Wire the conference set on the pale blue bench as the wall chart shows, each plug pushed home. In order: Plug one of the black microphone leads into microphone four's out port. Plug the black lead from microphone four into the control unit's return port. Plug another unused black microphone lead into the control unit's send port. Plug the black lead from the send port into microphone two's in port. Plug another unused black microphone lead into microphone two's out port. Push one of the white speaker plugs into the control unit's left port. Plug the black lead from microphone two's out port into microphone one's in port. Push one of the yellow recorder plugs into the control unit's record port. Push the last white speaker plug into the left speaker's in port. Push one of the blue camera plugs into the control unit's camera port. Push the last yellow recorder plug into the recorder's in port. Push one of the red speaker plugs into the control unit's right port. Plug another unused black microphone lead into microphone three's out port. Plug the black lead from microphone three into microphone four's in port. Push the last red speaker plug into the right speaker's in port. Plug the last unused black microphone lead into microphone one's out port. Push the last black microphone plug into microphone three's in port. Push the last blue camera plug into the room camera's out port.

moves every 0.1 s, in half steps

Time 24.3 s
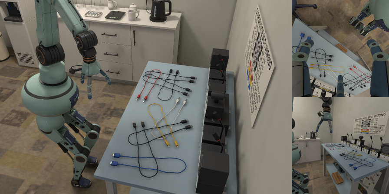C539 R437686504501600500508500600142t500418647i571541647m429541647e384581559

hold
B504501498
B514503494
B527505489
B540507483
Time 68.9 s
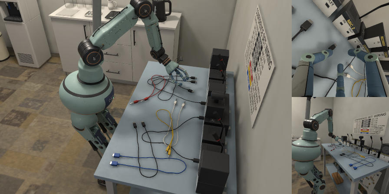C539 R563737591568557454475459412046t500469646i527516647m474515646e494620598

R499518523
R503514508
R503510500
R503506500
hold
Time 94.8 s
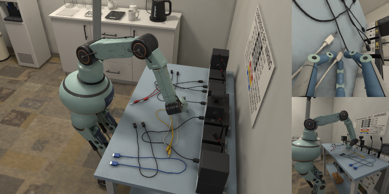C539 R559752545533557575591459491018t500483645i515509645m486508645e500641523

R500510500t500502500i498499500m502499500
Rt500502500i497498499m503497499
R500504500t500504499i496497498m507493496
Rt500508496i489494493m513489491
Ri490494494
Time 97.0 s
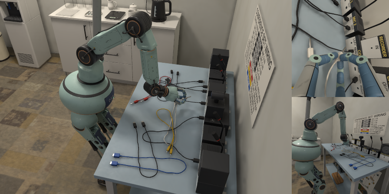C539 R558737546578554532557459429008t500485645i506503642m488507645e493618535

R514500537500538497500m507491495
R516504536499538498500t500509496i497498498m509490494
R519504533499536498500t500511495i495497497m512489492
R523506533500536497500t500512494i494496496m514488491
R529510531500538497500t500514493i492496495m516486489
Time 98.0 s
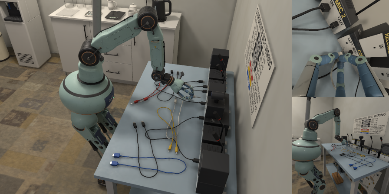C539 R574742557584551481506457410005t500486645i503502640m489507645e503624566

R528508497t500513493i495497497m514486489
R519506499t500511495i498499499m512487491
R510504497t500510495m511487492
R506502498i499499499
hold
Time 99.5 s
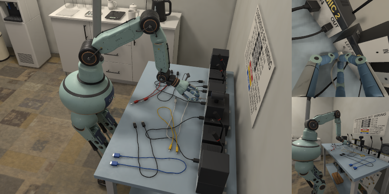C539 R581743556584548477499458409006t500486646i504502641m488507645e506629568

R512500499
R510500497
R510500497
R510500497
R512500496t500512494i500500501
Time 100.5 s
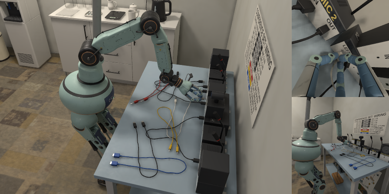C539 R585743555584548477499458409005t500486645i503502641m488507645e507630567

Rt500516491
Rt500520488i490494493m521481481
Ri489494492m522480480
R506500498t500521487
R510500497m523480480
R515500497
R518500494
R520502493
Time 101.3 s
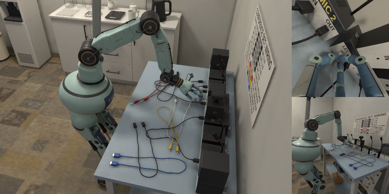C539 R586743555584549477499458409004t500486645i503502640m488507645e507630567

R523502494
R523502494
R519500496
hold
Ri491494494
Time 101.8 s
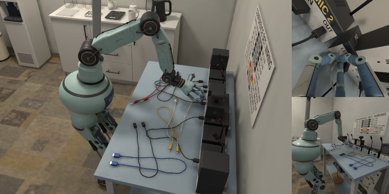C539 R589743554584549477499458409004t500486645i503502640m488507645e507631566

hold
hold
R504500499
R497500500t500516491i493496496m519486486
R496500501t500506497i497498498m507494496
Rt500499500i500500499m499500500
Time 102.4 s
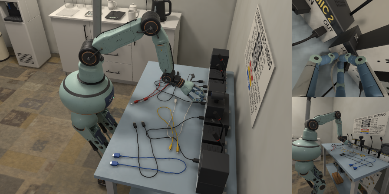C539 R588743554584548477499458409006t500486645i503502641m488508645e507630566

Rt500497500i502501500m497501500
Rt500496500i504502500m496501500
hold
R500500500t500498500i503502500
Ri507504502m497501500
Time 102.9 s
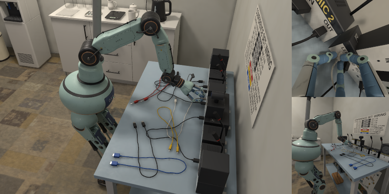C539 R588743554584548477499458409014t500481645i507504641m485509645e507630566

Rt500496501i511506504m495503501
R494498502t500495501i511506505m493504501
R488494504t500493501i512506504m490506501
R479488505i508505502m491505501
R471484508t500494500i508504501m490506501
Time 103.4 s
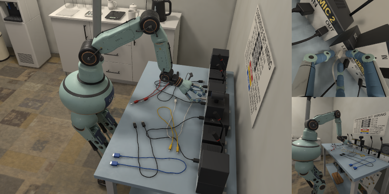C539 R585741555584548477499458409037t500474646i522513646m476514646e506629567

R466476522500498500500t500495501i506504501m491505501
R465470544501496502500t500496500m495503500
R473472576501494504500m501499500
R483480600499490506500t500499500m504498500
R491486615500488507500
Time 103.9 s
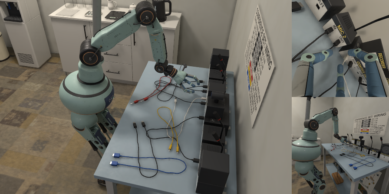C539 R578735574584551482506458410047t500469646i527516647m472516647e500620576

R499492616500486507500
R505496617500484507500
R506502611501486509500
R508506597500490507500
R511510581501492504500
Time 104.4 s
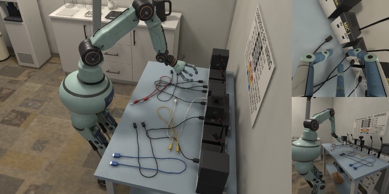C539 R579735604582557492519459411046t500469647i527516647m473516647e497620591

R512514558500494503500
R512516541
R510516525
R507514513
R504508502
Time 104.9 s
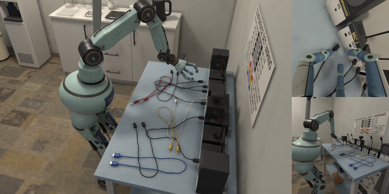C539 R582739612582557493521459411046t500469647i527516647m473516647e498625596

R502504499
hold
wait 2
R516502501t500503499i497498499m503498499
R533504501t500507498i491495497m509495497
R547506501t500502499i497498499m503498499
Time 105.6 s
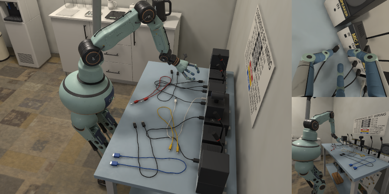C539 R585740612582557493521459411040t500472646i524514646m476514646e500627596

R552510500t500505499i493496498m507496498
R542526500500498500500t500502502i499499502m501499502
R524538500t500502501
R510538500t500502501i499499502m501499502
R503532500i498499499m502499499
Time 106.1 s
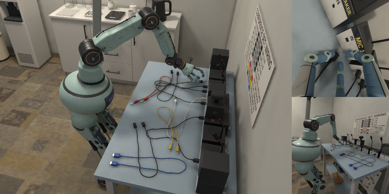C539 R594747612582557494522459412031t500476647i520512647m480511647e505636596

R501520502t500507497i491495496m509495496
R500514500t500503499i496498498m504498498
R500512500t500507497i491495496m509495496
R500514500t500499502i504502502m497502502
R500510500t500501500i498499500m502499500
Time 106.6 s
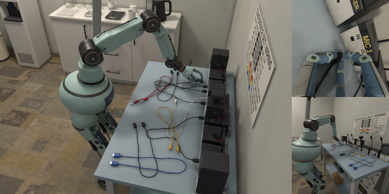C539 R595751613582557494522459412015t500483644i512507643m487509644e506640596

R499508498501500502500t500503499i494497498m507494497
R499508498t500507497i486492492m515489491
Rt500507497
Rt500509497i491494495m514489491
Ri493496497m513488491
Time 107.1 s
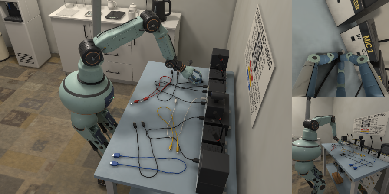C539 R595752613582557494522460411008t500485644i506503640m489509644e506640596

hold
Rm514487490
hold
R499500498t500508496i495497497m513488491
R499486498t500507497i496498498m511488492
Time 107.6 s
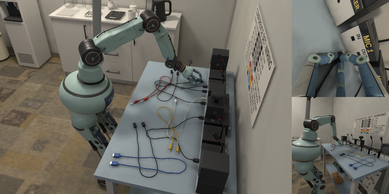C539 R594752613582557494522460411008t500485644i505503641m489509644e506639596

R498466501499504498500t500507497i497499499m510489493
R495446506499508496500t500503499i502502502m505491496
R482442520499512496500t500503499i503503502
R465448537498516494500t500503499i504503502m504491496
R473472541497518492500t500507497i497497498m508490494
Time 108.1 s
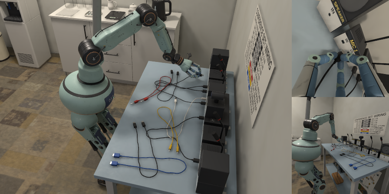C539 R590739617583554487513459410011t500482646i507505642m488507644e500631600

R508506529497516492500t500512494i491494494m513488491
R531524512499510496500t500511494i493495495m511489492
R534522500500504497500t500509496i498499499m508491494
R528514495t500509495i499499499m510490493
R519508496m510489493
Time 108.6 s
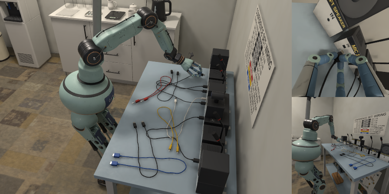C539 R596742620584551480504457410007t500483645i504502640m489507644e502639605

R510504497
R506502498
hold
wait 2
Ri499500500m510488492
hold
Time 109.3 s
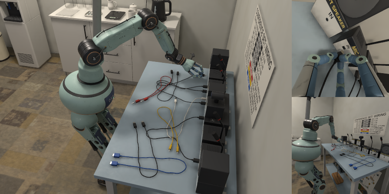C539 R597743619584551480504457410008t500483645i504502640m489507644e503640604

hold
R510502497509502496500
R518504494516504491500
R514504495511502495500
Rt500510496i500500501m510487492
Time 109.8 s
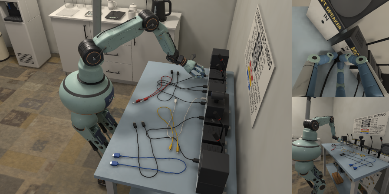C539 R600743618585549482501464407008t500483645i504503641m489507644e504641603

hold
hold
hold
R504500499
R509500499
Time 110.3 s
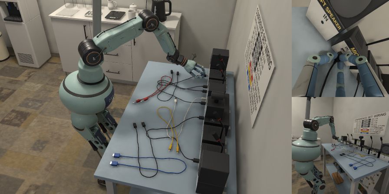C539 R601743618585549482501464407008t500483645i505503642m489507644e504641603

R510502497
R510500497
R510500497
R513498498t500512494i497499498m511486490
Rt500514493i495497496m513485489
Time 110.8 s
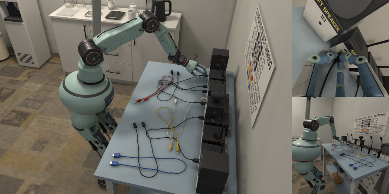C539 R603743618585549482501464407008t500483645i504503641m488507644e505643602

R508500497t500515492i493496495m515484487
Ri494497496
hold
Rt500517490i492495494m518482484
Rt500523486i485491488m525479477
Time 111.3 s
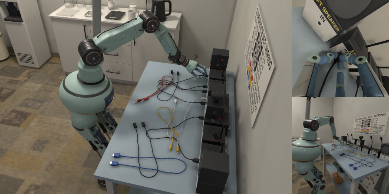C539 R603743618585549483502464407007t500484645i503502641m488506644e505643602

R503500500t500524485i485491487m526479475
hold
R504502499i485491488
R506502498i486492489
R510502497m527478475
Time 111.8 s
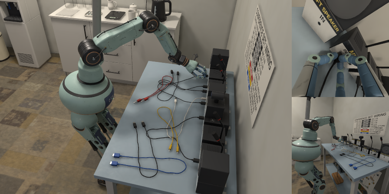C539 R603743618585549482501464407006t500484644i503502640m488507644e505643602

R514502495
R517502496
R521504495502502499500i487492490
R525504494t500523487i483490485m528484478
R527504493
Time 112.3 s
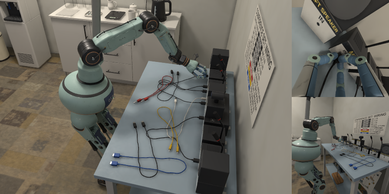C539 R604743618585549482501464407004t500484644i500501637m489508644e505643602

hold
Rt500522487i488491490
Ri491493493
Rt500515491i498499503m514487487
Rt500513493i501501505m511489489
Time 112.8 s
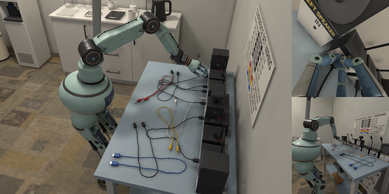C539 R607742618585549483501465406000t500491642i491494628m502504639e506644602

Rt500511494i503502507m508490492
Rt500510493i505504507m506493493
R501512492t500501499i513509513m497498500
Rt500494502i523515517m485505506
Rt500491503i526517518m482507507
Rt500491502i529519517m485505505
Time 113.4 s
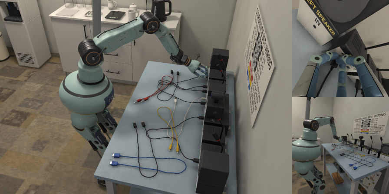C539 R607743617585549482501465406006t500484645i504501640m494511643e506644601

Rt500478505i509507507m493497503
Rt500451503i500501500m504494497
Rt500463503i493496496m514491492
Rt500483499i486492492m520488488
Rt500503498i485492493m519489490
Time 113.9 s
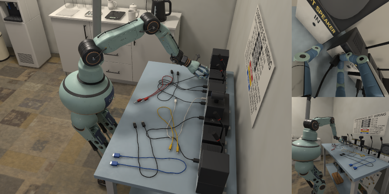C539 R607744616585549482500465406033t500441650i505502640m492506642e506645601

Rt500510498i486493495m517489492
Rt500508498m516490493
Rt500505499i488495494
Ri489495493m515491491
Rm514491490
Ri490496492m513492490
Ri491496492
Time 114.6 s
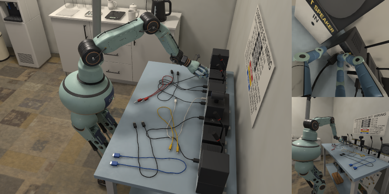C539 R606743616585549482500465406022t500452648i502497642m495503644e506644601

Ri492496492m512492490
Rm511492491
Ri493496493m510493491
Rm509493492
R503502508i494495494
Ri495495495m508493493
Rm508493493
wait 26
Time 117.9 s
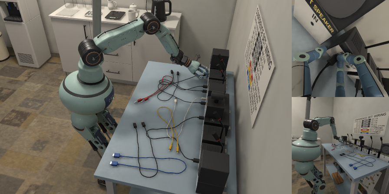C539 R607743616585549482500465406023t500452648i503497639m494503642e506645601

R488500511496498505500
R467498519492496513500
R455496523492496516500i494495494
R460498519492498513500
R477500512496500508500t500502500i501502500m503494496
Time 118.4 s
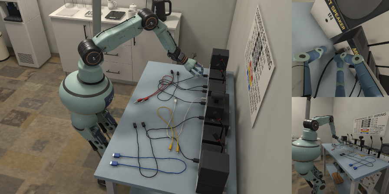C539 R599743620581556480506459409025t500452648i500490635m497501640e503640603

Rt500506498i509509503m495501498
R497500500t500504499i526519511m477512507
Rt500512499m478511508
Rt500511500i515511508m486508507
R500502500t500511500i503504503m497502502
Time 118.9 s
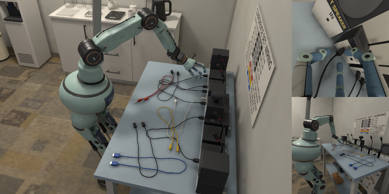C539 R598743620580556480506459409041t500465646i524508646m477511647e503639604

Rt500512500i500503501m501500500
Rt500512500i498502500m503499500
Rt500512500i497501500m503499500
Rt500505500m503499500
Rt500504500i497500500m503499500
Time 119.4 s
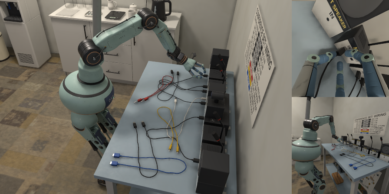C539 R598743620580556480506459409026t500480646i520510646m481510647e503639604

Ri499501500m502500499
Rt500506498i494497498m507497497
Rt500501500i498499500m501500500
Rt500504501i497499501m502499501
Rt500503501i498500501m501500501
Rt500504500i497499500m504498500
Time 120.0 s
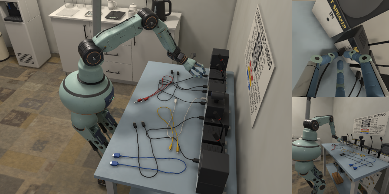C539 R598743620580556480506459409018t500485647i516509646m485509646e503639604

Rt500506500i496498500m504498500
Ri496498500m504498500
Rt500505500i496498500m504498500
Rt500506500i496498500m504498500
Rt500506500i496498500m504498500
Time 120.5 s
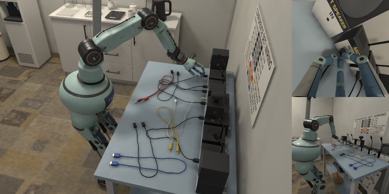C539 R598743620580556480506459409005t500493647i511506647m490506647e503639604

Ri496498500m504498500
Rt500501499i496498500m504497500
Ri495497500m505497500
Ri495497499m505497499
Rt500506498i496498497m505497497
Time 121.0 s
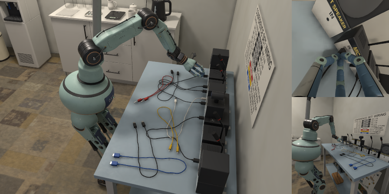C539 R598743620580556480506459409000t500493647i507504648m493504648e503639604

Ri495498496m505497496
Rt500509496i493496495m508496494
R504500499
R509500499
R512498496
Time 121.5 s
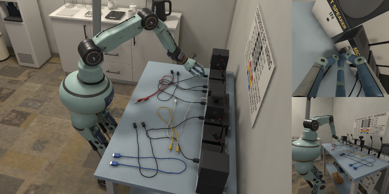C539 R598743620580557480506459409000t500495647i507505647m493505647e503639604

R515498497
R518498494
R521500495
R524500493
R526502491
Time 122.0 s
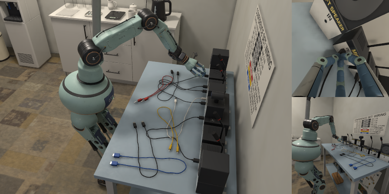C539 R600743619580557480506459409000t500495647i507505646m492505647e503640603

R524504493
R527502490m509494496
R526502491
R520504493
R504504499500500500500
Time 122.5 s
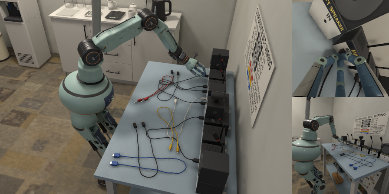C539 R600743619580557480507459409000t500494647i506504646m491505648e503640603

hold
hold
hold
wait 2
R502502499500500500500
hold
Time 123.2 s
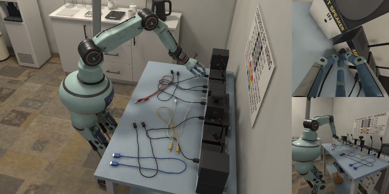C539 R600743619579558480507460409000t500495647i506505646m493506648e503639603

R503502500
Rm508494495
R500500500
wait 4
R504502499t500502498i497497497m504497496
R506502498499500498500t500494499i504501499m497501498
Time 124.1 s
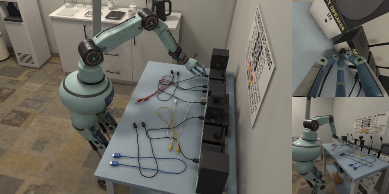C539 R600743619579558480507460409000t500495647i507505646m493505647e503639603

Rt500488500i508504500m492504500
Rt500488501i508504501m491505501
Rt500491501m493504501
hold
Rt500499500m499500500
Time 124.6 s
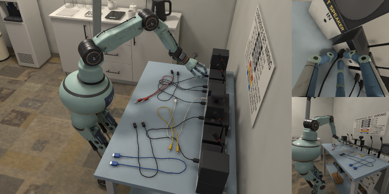C539 R601743619580557480506459409020t500482647i515509647m484509647e503640603

Rt500495500i505503500m495502500
R496492501t500491500i508505500m492504500
R488484501m493504500
R490484503
R494490502
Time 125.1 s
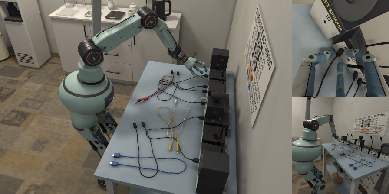C539 R599740619580557480506459409037t500473647i523514647m477513647e502637603

R498494501i501500500
hold
hold
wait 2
R494486492t500496500i504502500m497502500
R486472480500502500500
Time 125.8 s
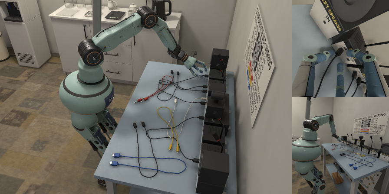C539 R598739619580557480506459409039t500472647i524514647m476513647e501635603

R477470457500508500500m497502500
R469474436500516500500
R461478415500522500500
R457484403500528500500
R456490394500534500500
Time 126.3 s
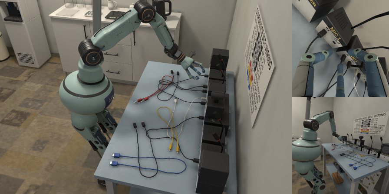C539 R589732600576557468492460409046t500469647i527515647m473515647e498625596

R458494393498536501500
R458496393498540501500
R456498391500542500500
R458500393500544500500
R458502393498546501500
